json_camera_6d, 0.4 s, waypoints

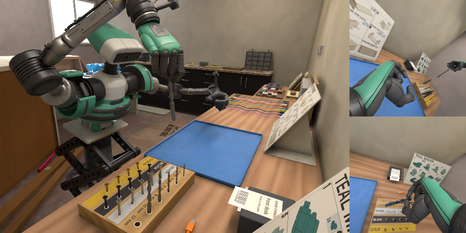R -14 -86 528, 1 86 50, 63 39 -68, 2, tips 18 34 107, 19 56 109, 6 45 62, -10 43 56, -22 42 50. L 175 -67 972, -64 32 -70, -77 -23 59, 13, tips 18 -27 107, 17 -67 108, 6 -44 74, -10 -40 66, -21 -39 60. Base. Camera 426, 4 -95 -32
{"right": {"position": [-0.014, -0.086, 0.528], "rotation": [0.780, -0.325, 0.534, 0.625, 0.386, -0.679], "gripper": 0.002, "thumb": [0.018, 0.034, 0.107], "index": [0.019, 0.056, 0.109], "middle": [0.006, 0.045, 0.062], "ring": [-0.010, 0.043, 0.056], "little": [-0.022, 0.042, 0.050]}, "left": {"position": [0.175, -0.067, 0.972], "rotation": [-0.027, -0.919, -0.393, -0.770, -0.232, 0.594], "gripper": 0.013, "thumb": [0.018, -0.027, 0.107], "index": [0.017, -0.067, 0.108], "middle": [0.006, -0.044, 0.074], "ring": [-0.010, -0.040, 0.066], "little": [-0.021, -0.039, 0.060]}, "base": [0.000, 0.000, 0.000]}

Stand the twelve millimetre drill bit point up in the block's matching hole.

{"right": {"position": [-0.063, 0.016, 0.442], "rotation": [0.778, -0.374, 0.505, 0.628, 0.441, -0.641], "gripper": 0.000, "thumb": [0.019, 0.045, 0.101], "index": [0.021, 0.045, 0.102], "middle": [0.006, 0.045, 0.063], "ring": [-0.010, 0.043, 0.056], "little": [-0.021, 0.041, 0.051]}, "left": {"position": [0.182, -0.077, 0.977], "rotation": [-0.027, -0.920, -0.392, -0.769, -0.231, 0.596], "gripper": 0.013, "thumb": [0.018, -0.027, 0.106], "index": [0.018, -0.066, 0.108], "middle": [0.006, -0.044, 0.074], "ring": [-0.010, -0.040, 0.065], "little": [-0.021, -0.039, 0.060]}, "base": [0.000, 0.000, 0.000]}
